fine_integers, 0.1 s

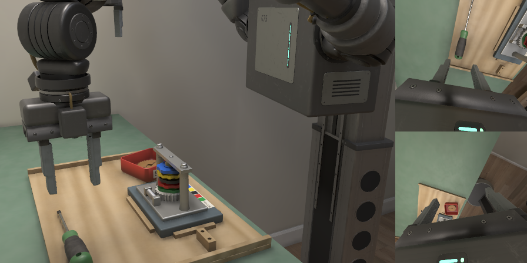R 530 -240 1168, 0 0 -100, -71 -70 0, 110. L 617 356 1001, 0 0 -100, -97 -23 0, 50. Camera 589 906 1239, -26 -92 -30, -96 27 0
52978,-24010,116845,-28945,12114,21,11000,61691,35621,100134,24664,-19416,0,4994

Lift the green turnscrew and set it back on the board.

done
